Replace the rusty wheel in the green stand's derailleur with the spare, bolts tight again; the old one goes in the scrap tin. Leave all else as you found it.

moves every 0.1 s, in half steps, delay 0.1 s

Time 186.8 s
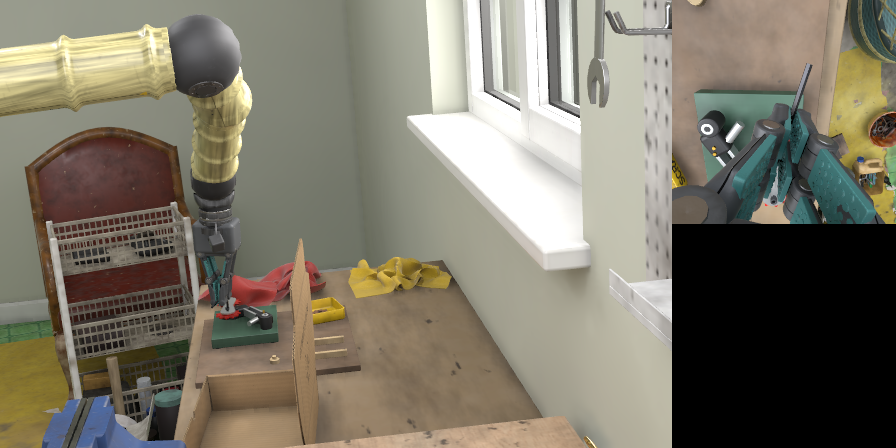C515 R431652716494600505402493518003e450531612

hold
R500500500
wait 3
R497498503
R496496505
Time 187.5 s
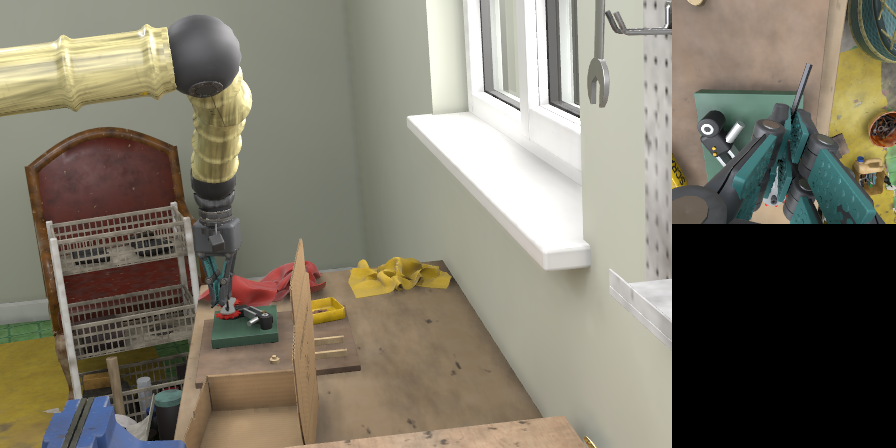C515 R432652716494600505402493518003e450531612

hold
R499500502
R499502502500502500500
R499504502500506500500
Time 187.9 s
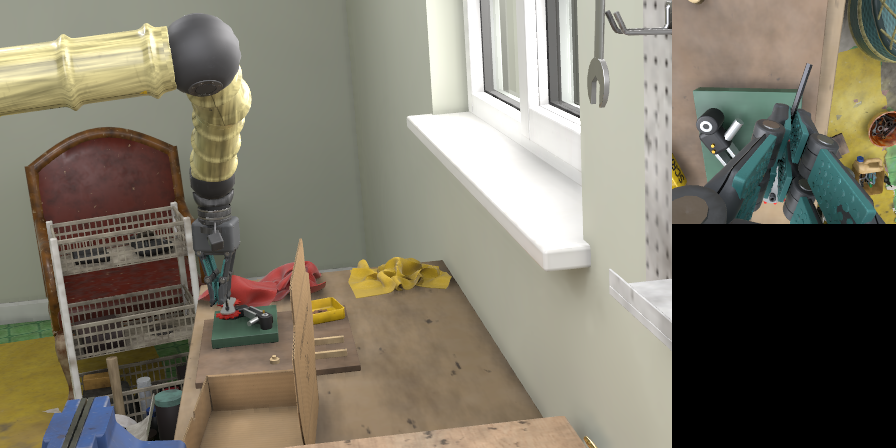C515 R431652716494600504402494518003e450531613

R496504502500512500500
R494504500500516500500
R497502500500504500500
R501500498500490500500
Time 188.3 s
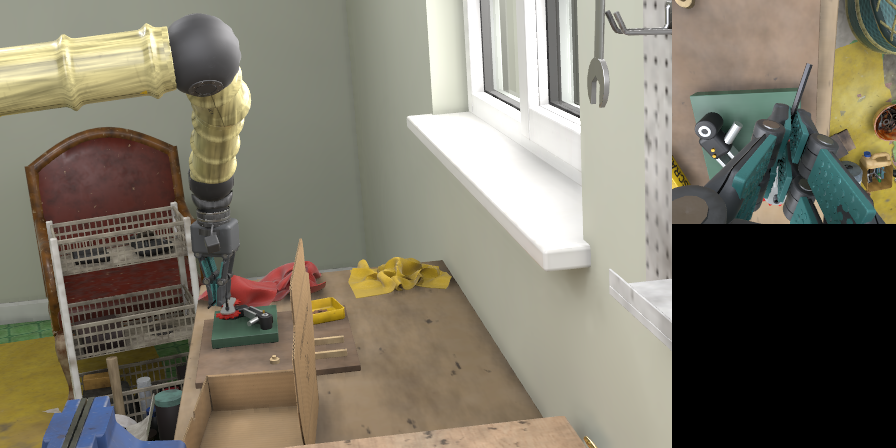C515 R430653717495600505404494526003e449531614

hold
hold
hold
R493500502496516492500e498492512
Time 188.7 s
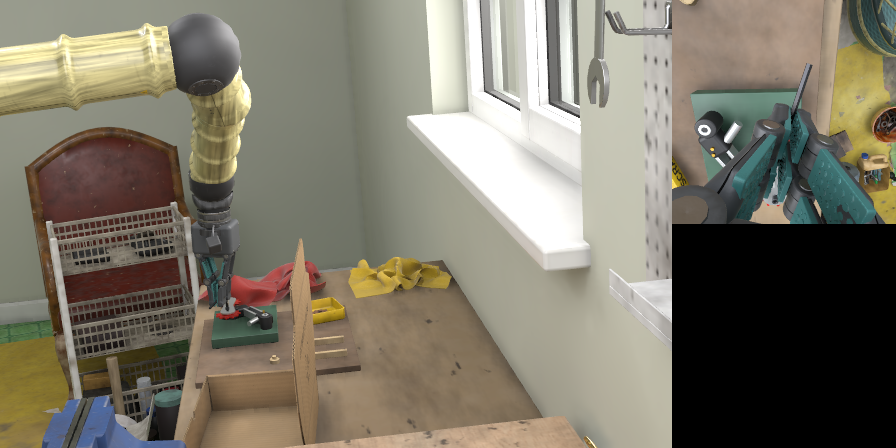C515 R431653716495600505403494522003e449531613

R489500504495536488500
R484498507495556490500e495488527
R480498512498572496500e496498523
R483498514500578500500e497504519
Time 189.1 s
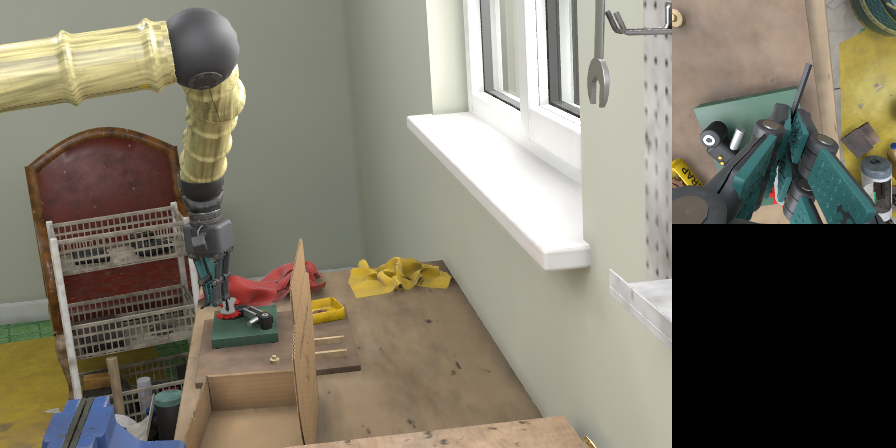C515 R429653717502600503411500546003e449529618

R484498515502580501500e496502520
R487500518503580500500e496504520
R489500522501582498500e496506520
R492498525500584500500e495508525
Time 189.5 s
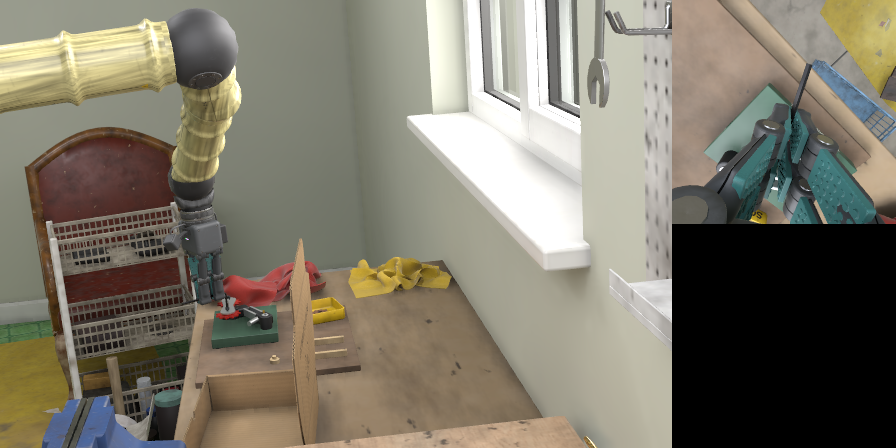C515 R425653721503600502453500588003e448529622

R496498526500584500500e496508520
R501498524503586500500e496510520
R505500525501590498500e495506522
R509500523501592498500e495506522
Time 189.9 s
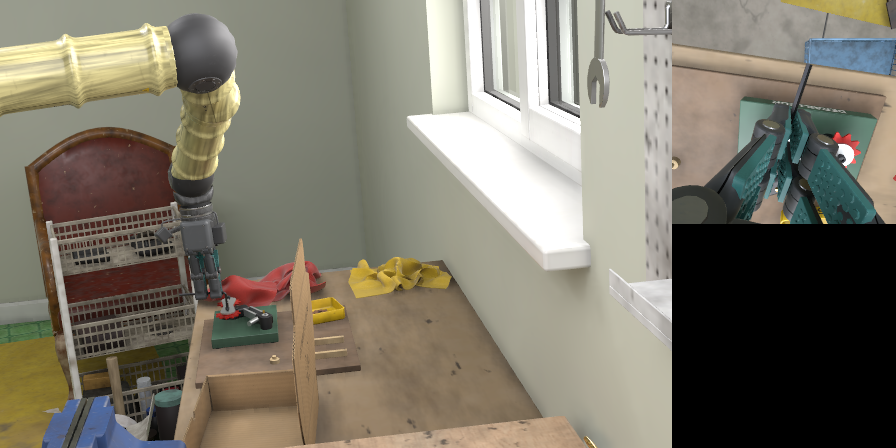C515 R424653726503600499516500599003e447531627

R513500524501594498500e496508517
R519498521501598498500e497508513
R523498517501600498500e497506513
R525498514501602498500e499506504
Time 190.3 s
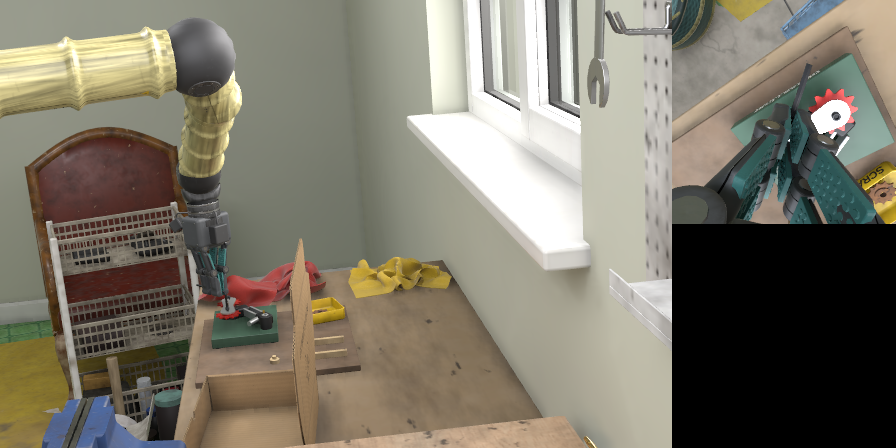C515 R427653731502600497577500563003e446533632

R525500508500602497500e499506504
R527500502500604497500
R528498495501606498500e502498494
R527498489501604498500e504500485
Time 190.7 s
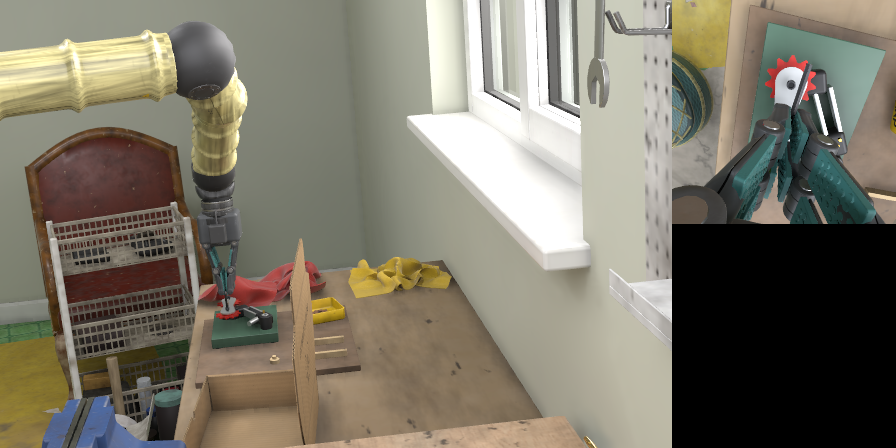C515 R433653733500600497599500490003e445534632

R526500485500604500500e504494483
R522500480500604500500e505494478
R516500475501602498500e506490474
R511500475498600499500e505488475
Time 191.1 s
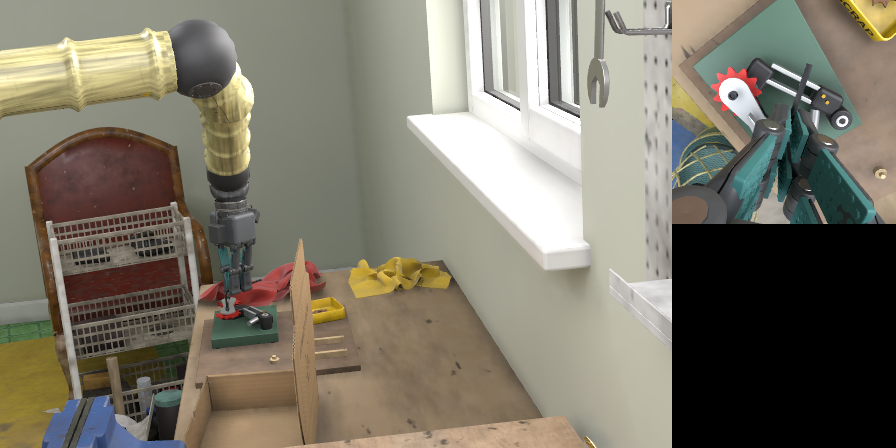C515 R439653730497600498562501422003e447533628

R505500473500598500500e505488475
R502500473500596500500e504482477
R496500473500594500500e503482481
R489498475498594499500e503486481
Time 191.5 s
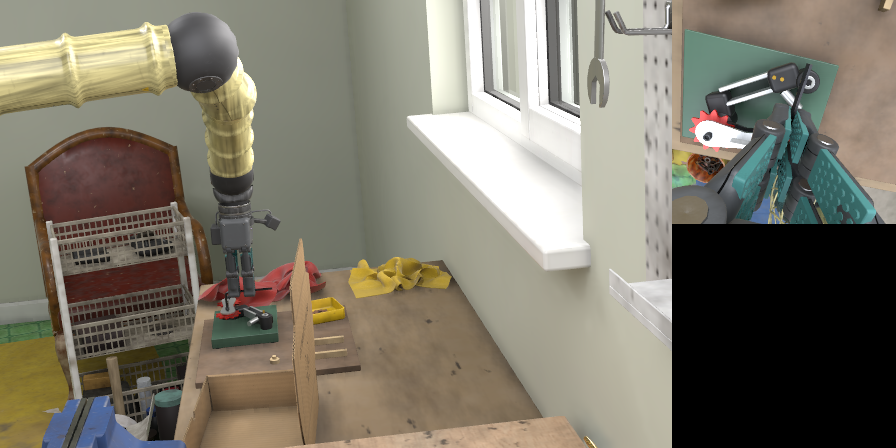C515 R441653724497600501492501400003e448530623

R488498477500590500500
R489498485499570502500
R491498489499550502500
R494494495500526500500e501494493
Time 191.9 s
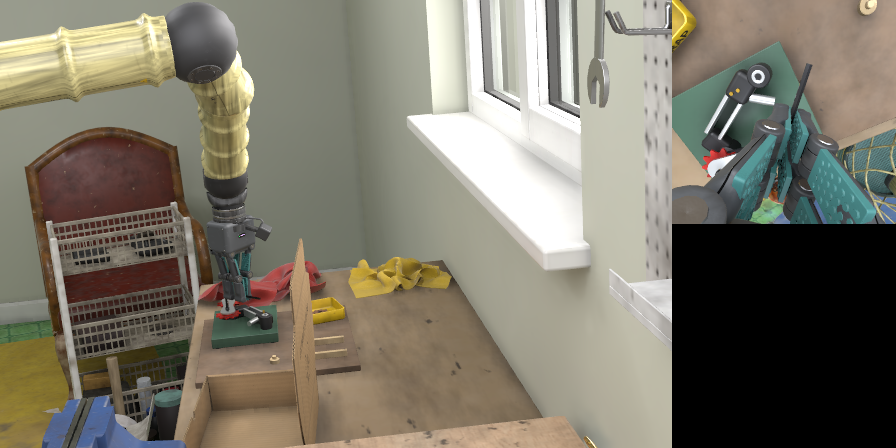C515 R439653719498600503434501425003e448526620

R498488499500502500500
R506488508499464502500
R513494519497428503500e499514510
R513500524499412502500e499520517
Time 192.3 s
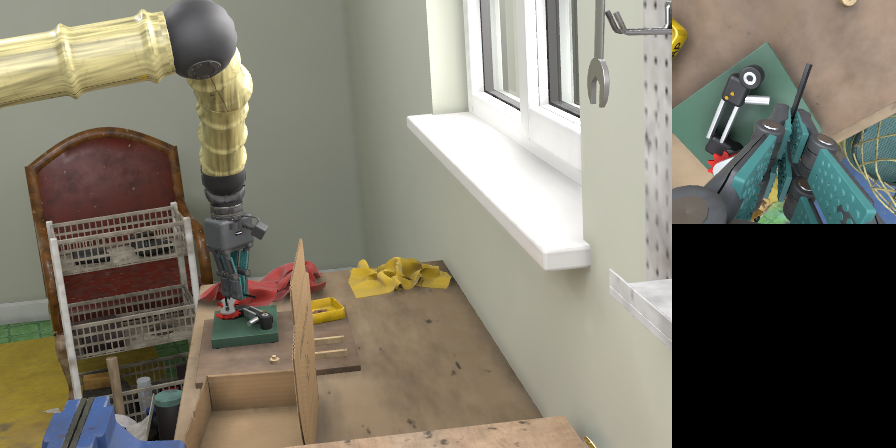C515 R438652719498600503434500425003e448525619

R508502525500408500500e497516519
R504500527500404500500e496516523
R501498527500402500500e496516523
R494500529500402500500e495512525
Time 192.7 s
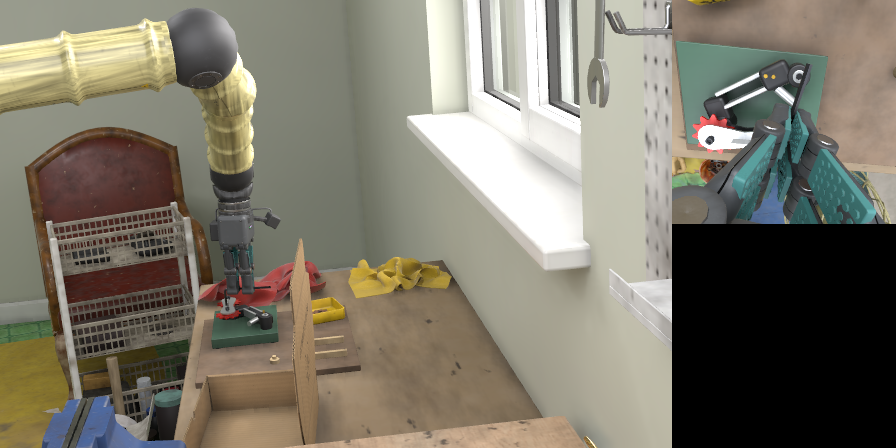C515 R441652725496600500498499400003e448530623

R487502528498400499500e494510526
R482500524498398499500e495512522
R479498522500396500500e495506522
R476498516500394500500e496504517
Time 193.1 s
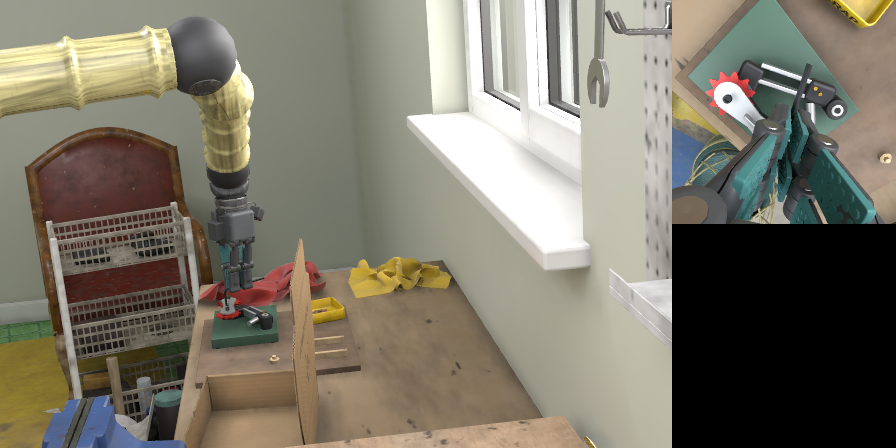C515 R438652730498600497568499426003e446533629

R473500511500394500500e497504513
R469502505499394502500e497498510
R470500501499396502500e499500504
R470500495500396500500e501498496
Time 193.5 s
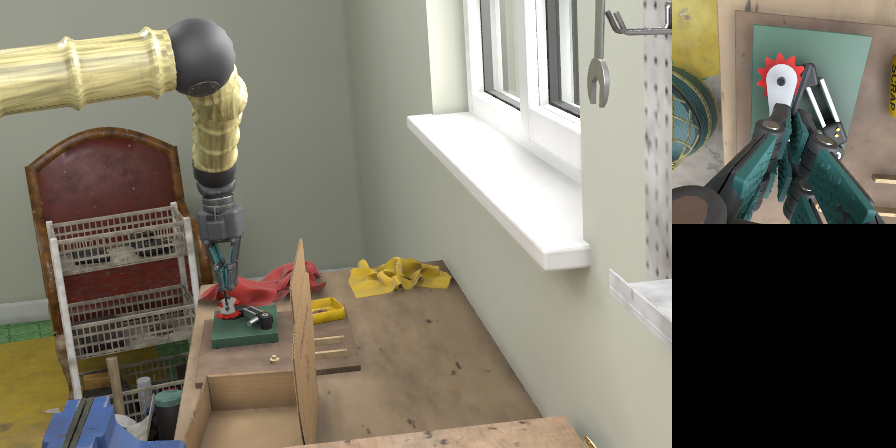C515 R432652733501600496600499498003e445533632

R472498490502396501500e502492491
R473502482499398502500e503496487
R483496480499402502500e504490483
R484502476499404502500e504492483
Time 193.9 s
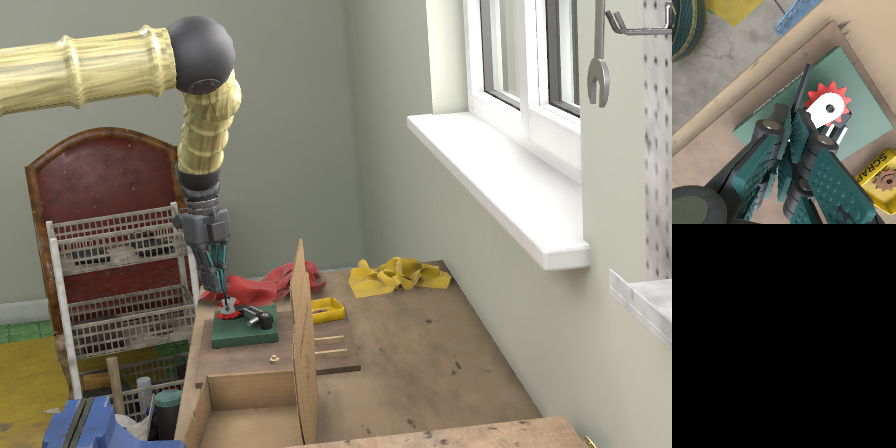C515 R426652731503600498572499570003e446532631

R489500475500406500500e505492478
R492500475500410500500e506496474
R498500475499412502500e505494475
R504500474499412502500e505496475
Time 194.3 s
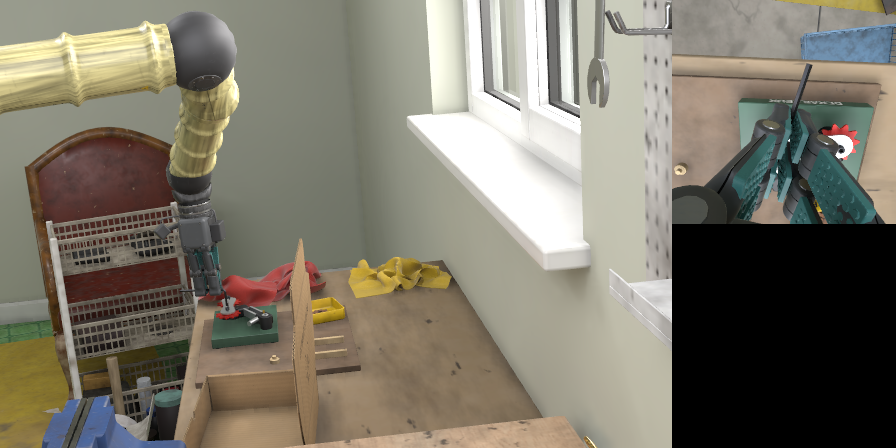C515 R424652725504600501509499600003e447530626

R507500477499414502500e505496475
R508500481500418500500e505496475
R511500481500418500500e504496477
R517500483499418502500e503494481
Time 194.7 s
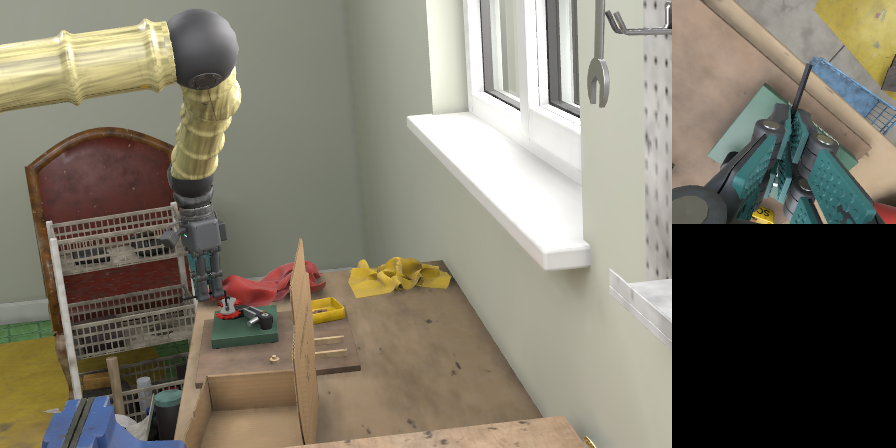C515 R425652720503600502446499584003e448529621

R519498487499420502500e503496481
R519498490500420500500e503496481
R518500491500426500500e503504484
R512502495500454500500e502502488
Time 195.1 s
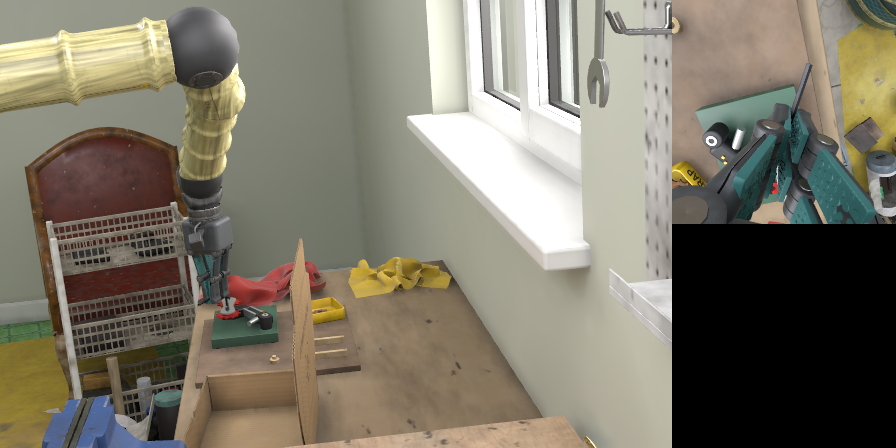C515 R429652717501600503407499538003e449528616

hold
R499504502
R497502503500506500500
R494504500500514500500
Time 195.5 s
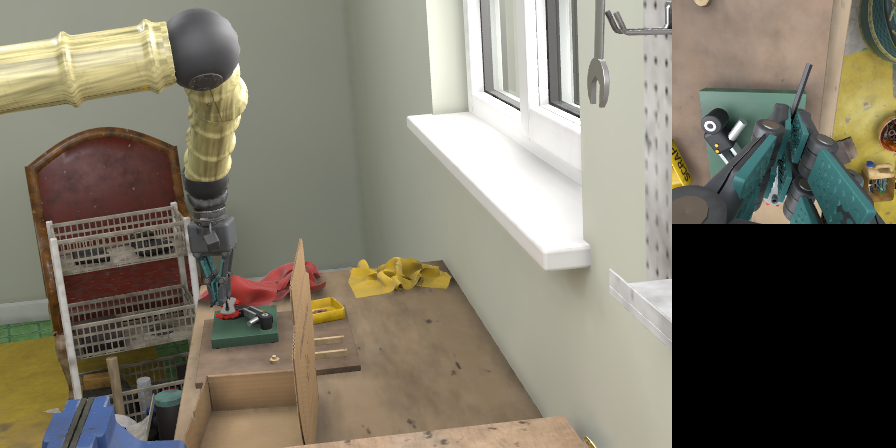C515 R431652716500600504402499518003e449529615

R494504500500516500500
R497504500500504500500
R501502498500492500500
R503500500499490502500
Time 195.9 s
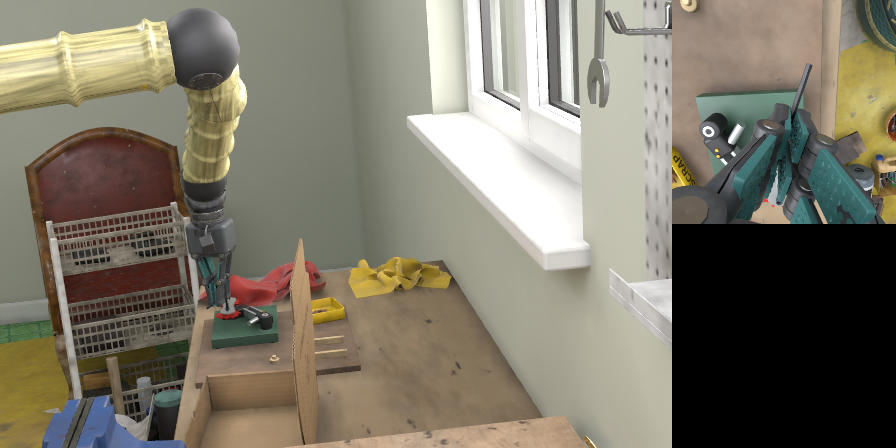C515 R430653717500600504403499525003e449529616

hold
hold
hold
R493500502500518497500e500504503
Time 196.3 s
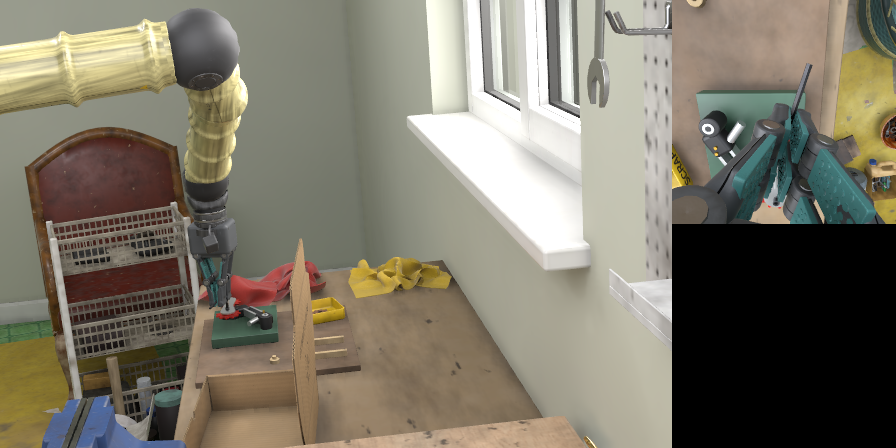C515 R431653717500600504402499521003e449529616

R489500504500536497500
R484500507500556497500
R481498510500572500500e497502516
R481498513500578500500e497506516
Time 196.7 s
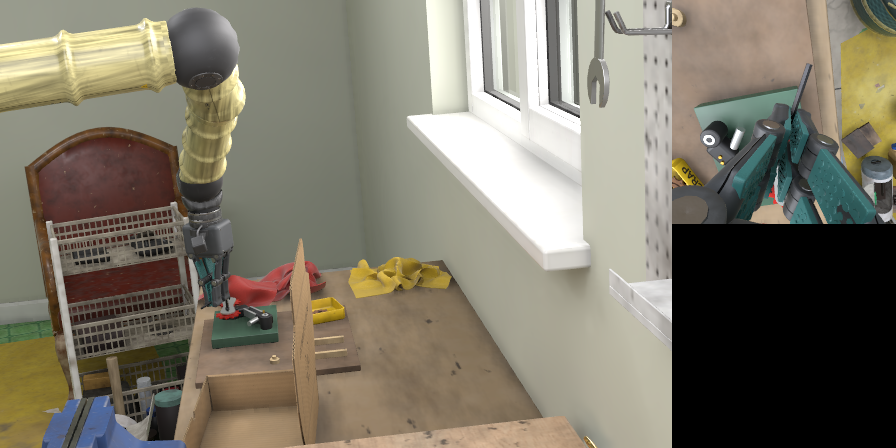C515 R428653717502600503411500545003e449528618

R483498517500580500500e497510519
R486498520502580501500e496510523
R489498522502582501500e496504520
R493498523500584500500e495506525
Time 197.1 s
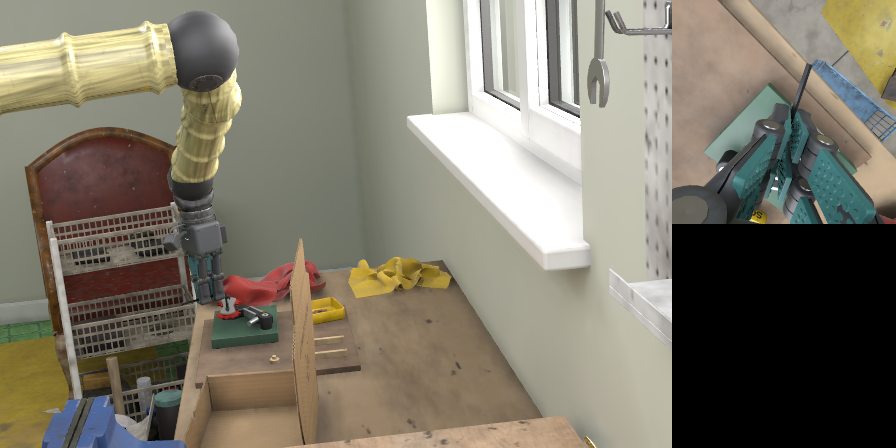C515 R425653721503600501453501588003e448530622

R495500525501584498500e495508525
R499500526501586498500e496510520
R503500524501590498500e495508522
R509500523503594500500e496508517
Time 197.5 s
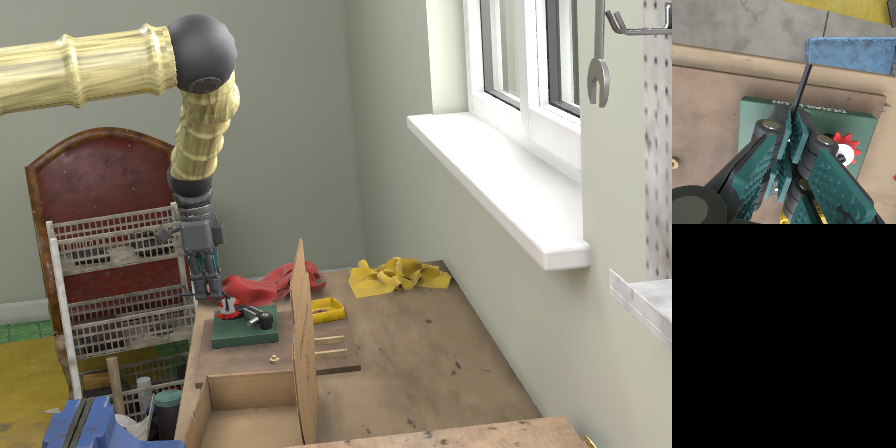C515 R424653726503600499516501599003e447532628

R513500522503594500500e497508513
R519500521501596498500e497510513
R521500518501600498500e497508513
R525500514501602498500e499506504
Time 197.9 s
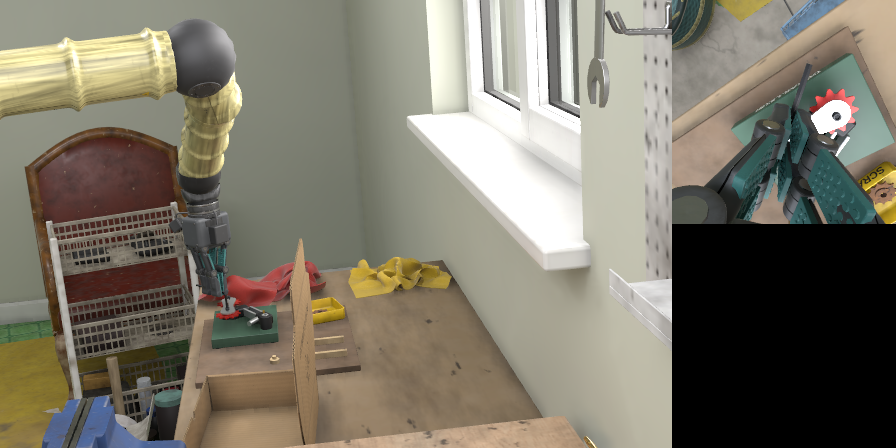C515 R427653731502600497577500564003e446534631

R528500508501602498500e500504500
R530500502501604498500e501500496
R529500496501606498500e502498491
R526500491501604498500e503498490
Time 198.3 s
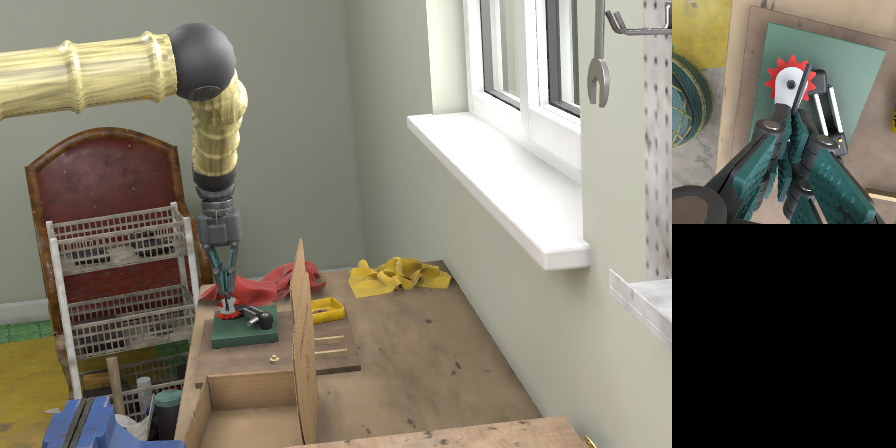C515 R433653733499600497600501490003e446535632

R524500484501604498500e506498481
R522500480500604500500e505492478
R518500476500602500500e505492478
R511500475498600499500e505488475
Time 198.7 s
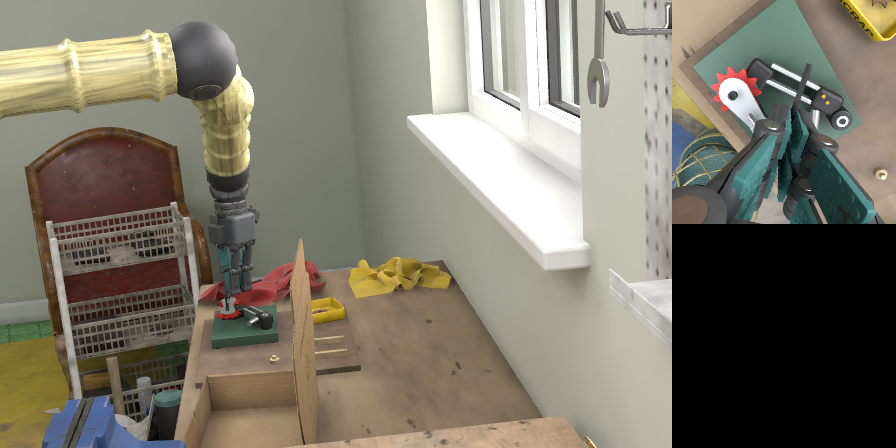C515 R439653730497600499562501422003e447534628

R505498473498598499500e505488475
R499498473498596499500e504484477
R496500473500594500500e504484477
R491500474500594500500e503484481
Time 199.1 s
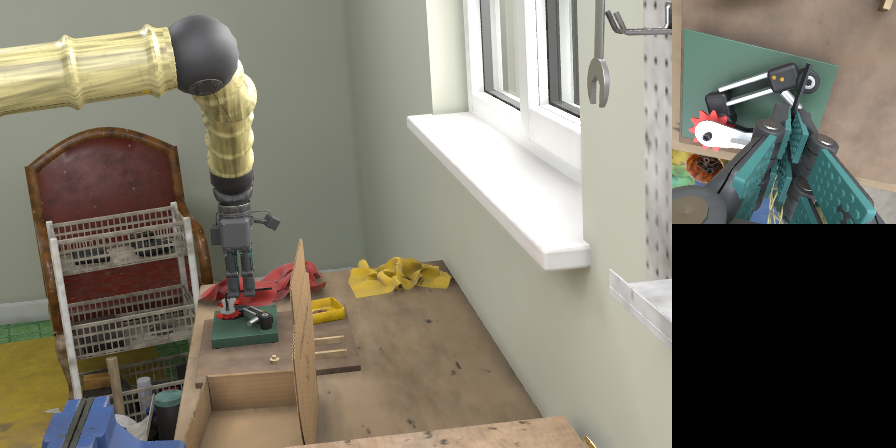C515 R441653724497600501492501400003e448531622

R488500477500590500500e502484486
R487500484499570502500e501486490
R491498489499550502500e501492493
R495494496499526502500
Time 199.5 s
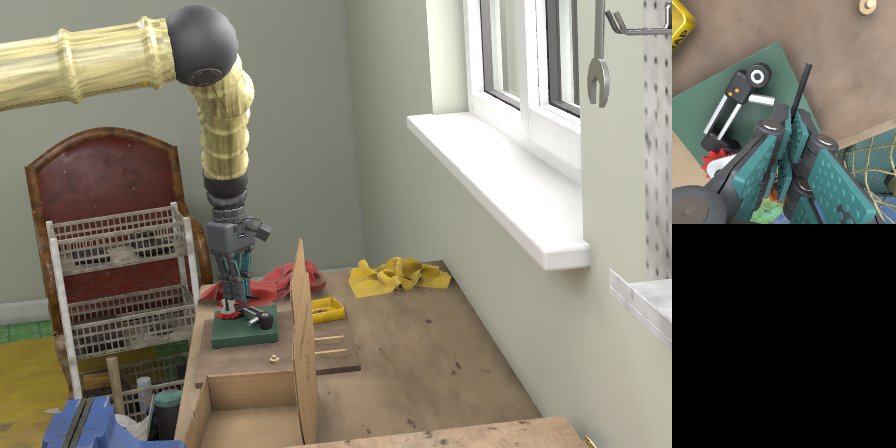C515 R438654719498600503434501425003e448528619

R500488500500502500500
R506488508499464502500
R511494518499428502500e498512514
R512500523499412502500e499522517
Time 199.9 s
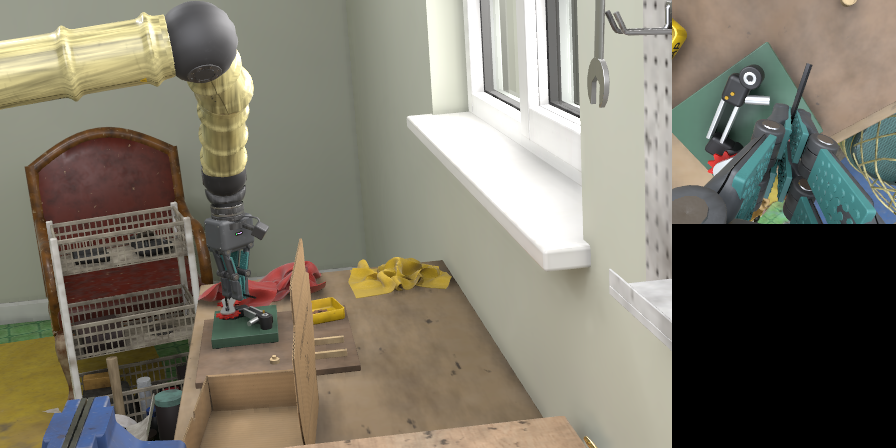C515 R439652719497600502434500425003e448527619

R509500526500408500500e498518521
R505498528500404500500e496514523
R500498528500404500500e495514527
R492502528500402500500e495514525
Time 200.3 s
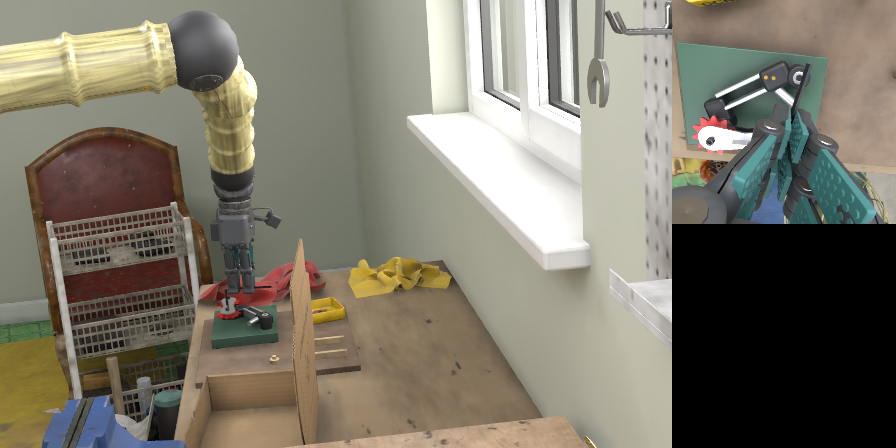C515 R441651725496600499498499400003e448530623

R488500527500398500500e494510529
R482500524500398500500e494506526
R479498522500398500500e495508522
R475500518500394500500e496508517
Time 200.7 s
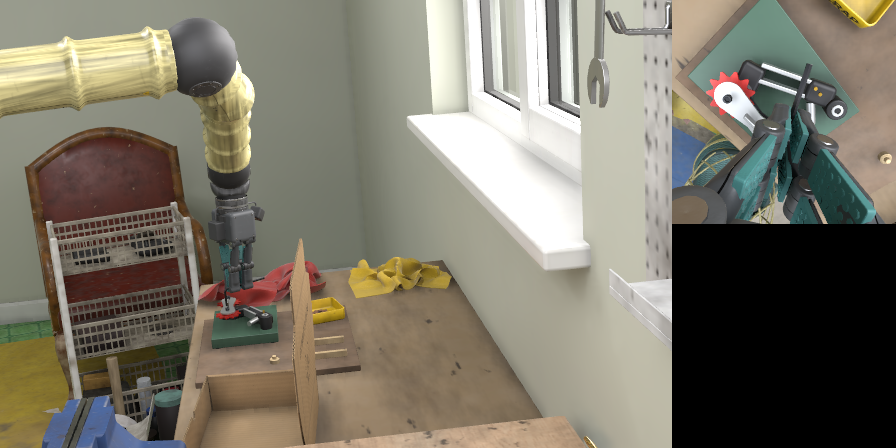C515 R438652730498600497568499426003e446533629

R474500512500394500500e497500510
R469500505500394500500e497496510
R467500498500394500500e499498504
R471496494500396500500e500492500
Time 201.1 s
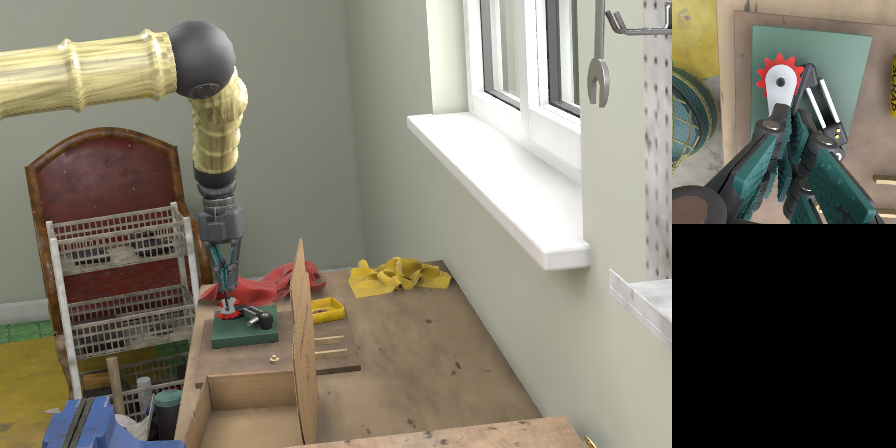C515 R432652733501600496600499498003e445534632

R472502490499398502500e502496491
R475502484499398502500e503496487
R481498482499400502500e504490483
R485500477499404502500e505492478
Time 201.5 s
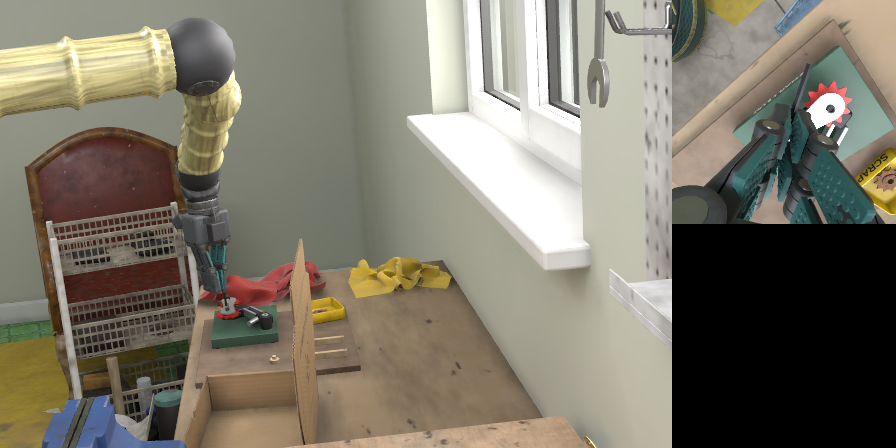C515 R426652731503600498572499569003e446532631

R489500475499406502500e505492478
R494500474499408502500e506496474
R498500475500412500500e505492475
R501502474500414500500e505496475
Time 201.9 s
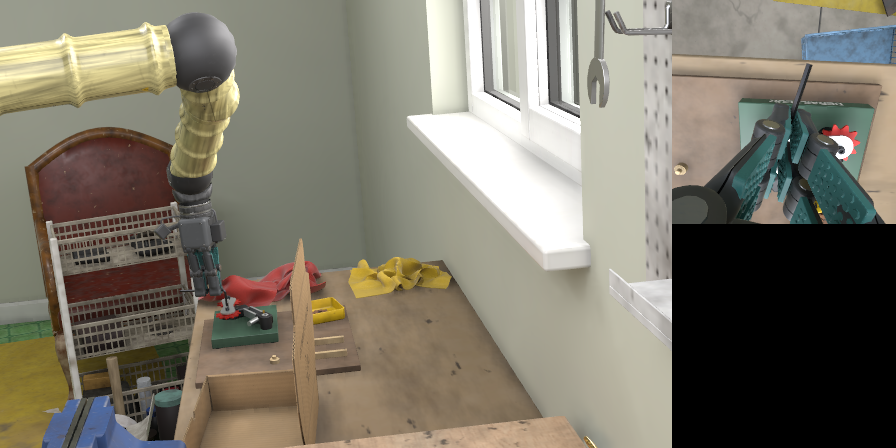C515 R424652725503600500508500600003e447531626

R505500478499416502500e506496471
R510498479499416502500e505494475
R514500480499418502500e504492477
R514500483500420500500e504494477
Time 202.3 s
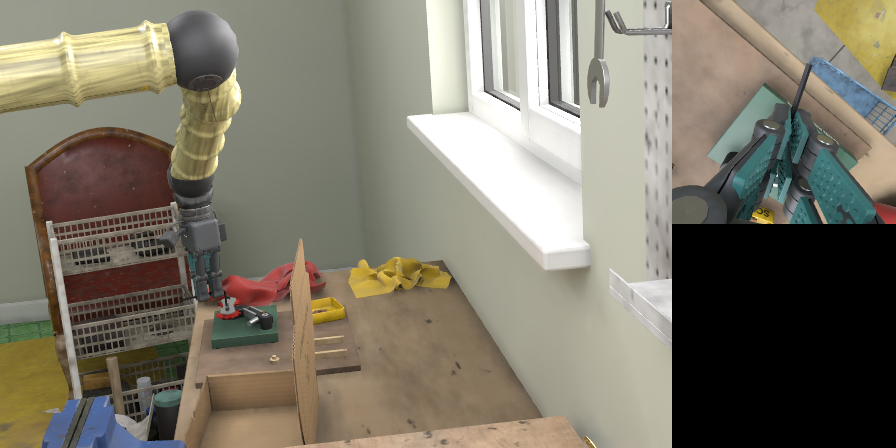C515 R425652720503600502446500584003e448530621

R516500487500420500500e504498477
R521498491500420500500e503496481
R521500491499424502500e502500488
R512500495500454500500e501498493
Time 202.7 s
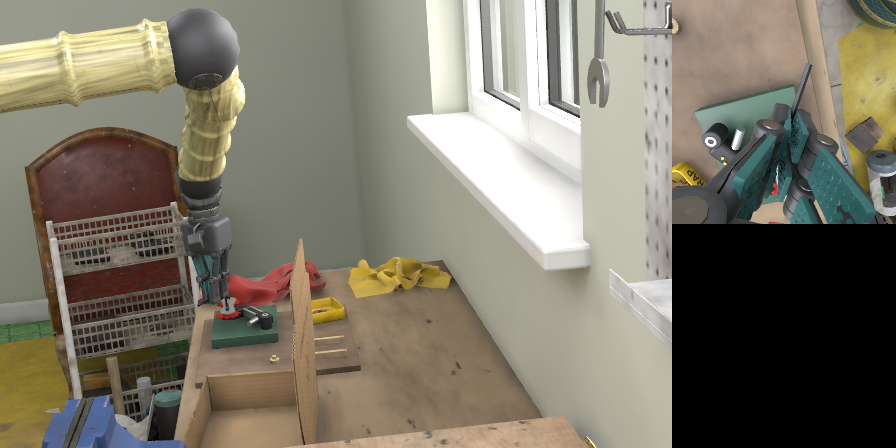C515 R429652717501600503408499538003e449529616

R503502500500484500500e500500500
R499504502500498500500
R499504502500506500500
R494506500500514500500
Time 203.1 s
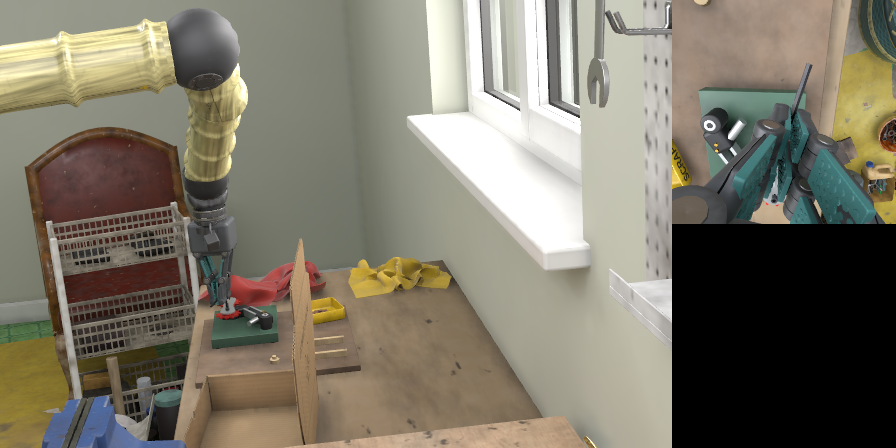C515 R431652717500600504402499518003e449529616

R494502500500516500500
R497500500500504500500
R501500498500490500500e501506496
hold
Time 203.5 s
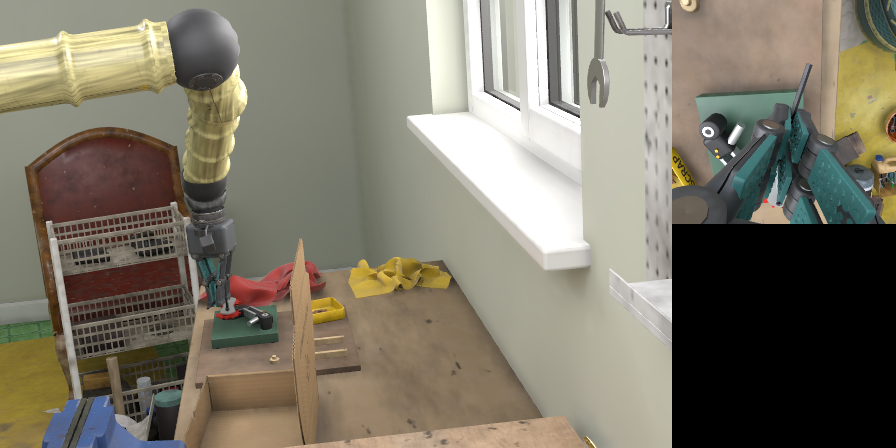C515 R430653717500600504403499525003e449529616

R500500500
hold
hold
R496500502498516499500
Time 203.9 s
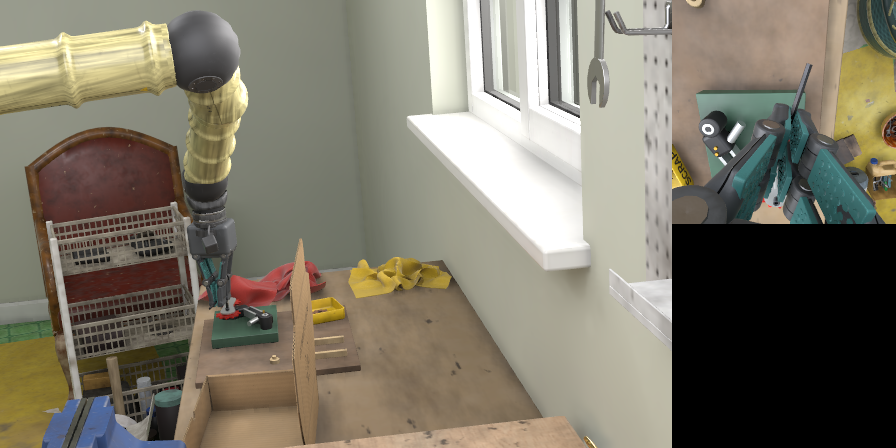C515 R431653717500600504402499522003e449530615

R489500504498536499500
R484500507500556497500e498498512
R481500510500570500500e498504512
R483500514500578500500e497506519
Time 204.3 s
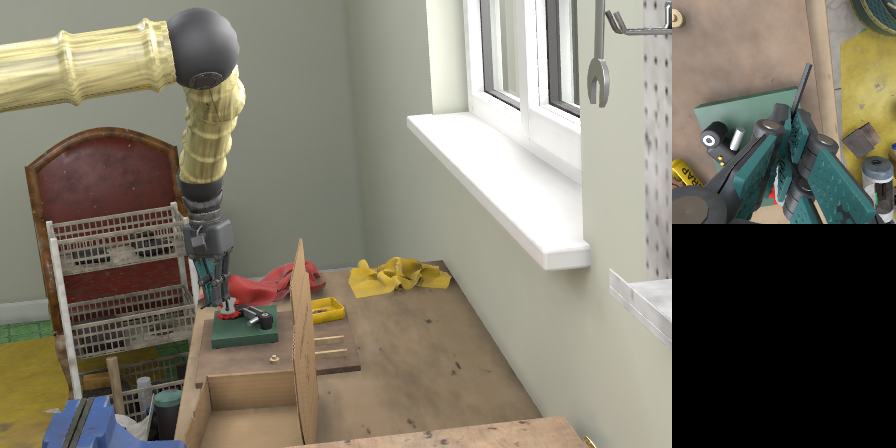C515 R428654717502600503411501546003e449529618

R483500517500580500500e497508519
R486500520500580500500e497510519
R489498522502582501500e496506520
R492500522503584500500e496506520
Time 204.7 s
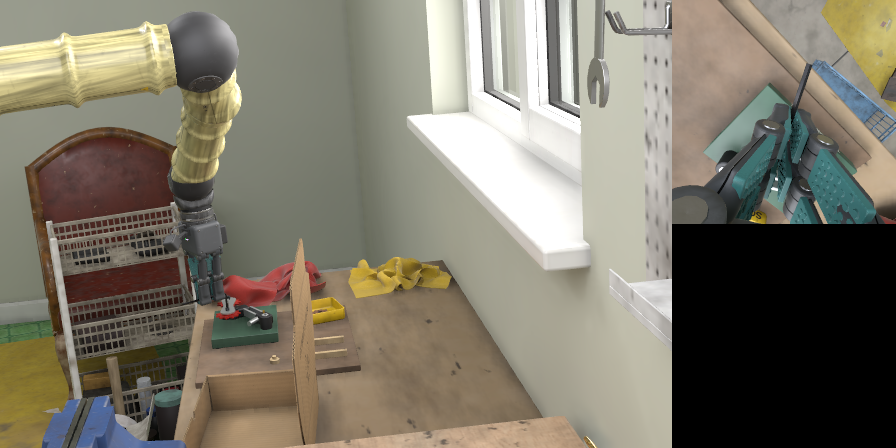C515 R425654721503600501453501588003e448531622

R495500525501584498500e495510525
R499498526500586500500e495510525
R505498525502590501500e495508522
R509498526503594500500e495508522
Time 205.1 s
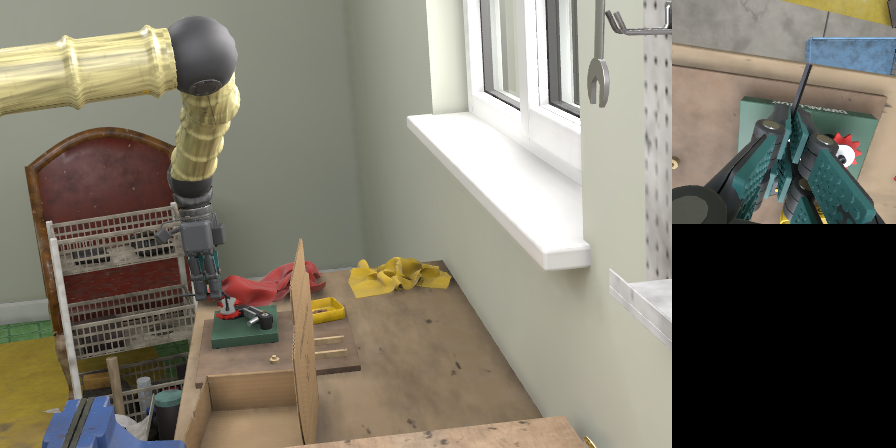C515 R424654726503600499515501599003e447532628

R513500524501596498500e496510517
R517498520501596498500e497508513
R520500517501598498500e498508509
R525500514501602498500e499506504
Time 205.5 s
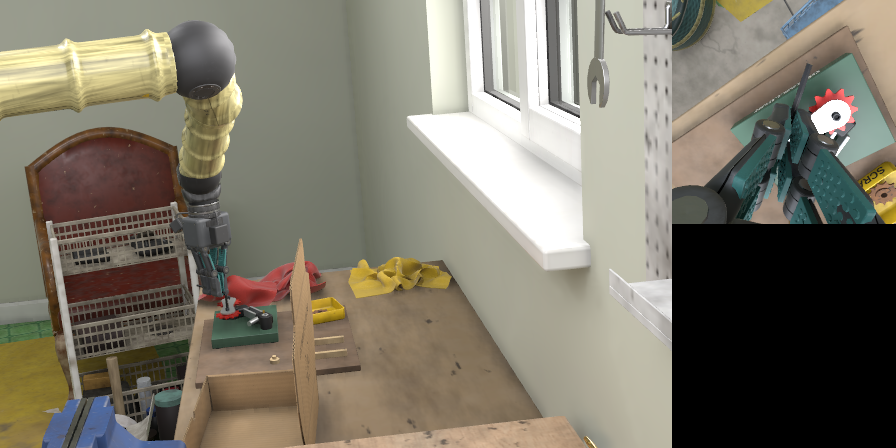C515 R427654731502600497577501564003e446534631

R528500508501604498500e500504500
R527500502501604498500e501502496
R529500496501604498500e502502494
R527498489501604498500e504498485
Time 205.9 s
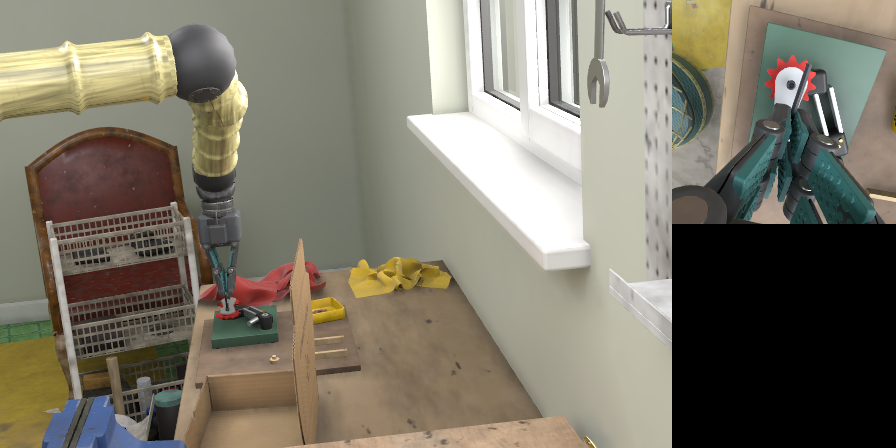C515 R433654733499600497599501490003e446535632

R524498484501604498500e506498481
R521500481498604499500e504494483
R517500477498602499500e504492483
R512500473500600500500e505490478
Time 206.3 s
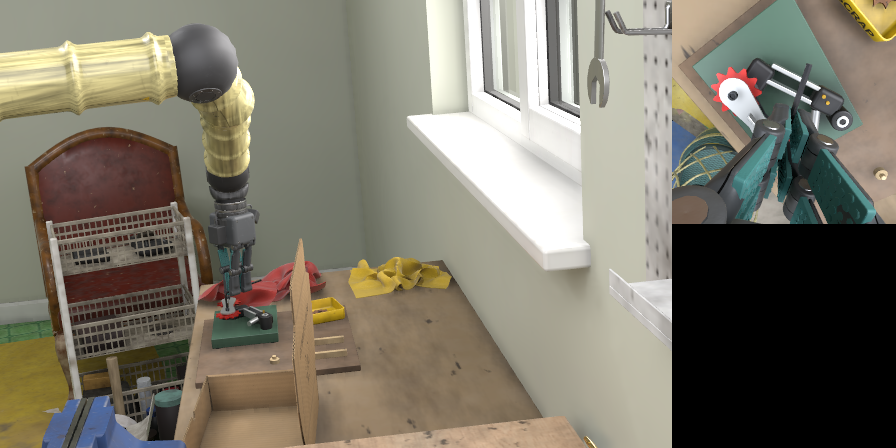C515 R439654730497600499562501422003e447535628

R506500471500600500500e506490471
R500498472498596499500e505486473
R495498475498594499500e503482481
R491500474500594500500e503482481
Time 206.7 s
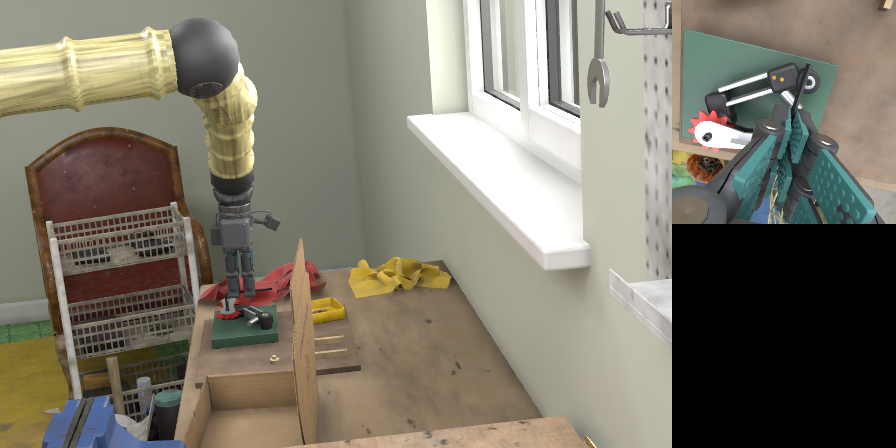C515 R441654724497600501492501400003e448532622

R487500478500588500500e503488481
R487500484499570502500
R491498489499550502500
R494494495499528502500
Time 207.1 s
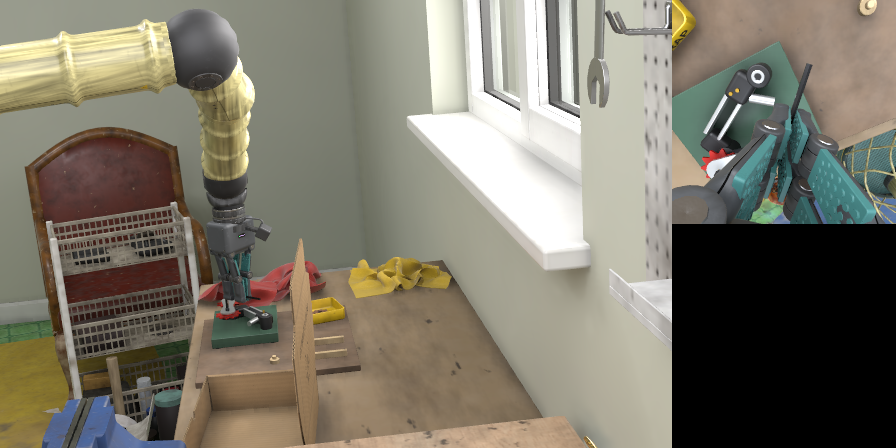C515 R438654719498600503434501425003e449529618

R500488500500502500500
R508488509499462502500e500502500
R513494516499428502500e499514510
R512500523499412502500e499520517
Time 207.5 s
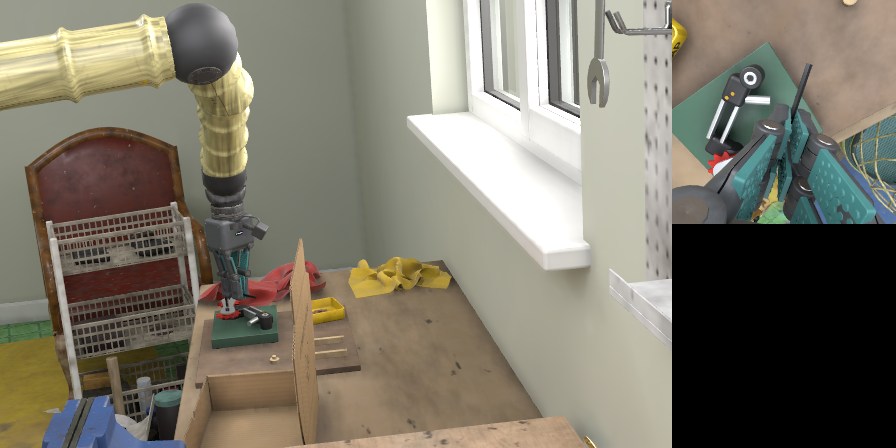C515 R439652719497600502434500425003e449528618

R509500526500408500500e498518521
R502500528500406500500e495512527
R498500527500402500500e495512525
R494500529500400500500e495514525
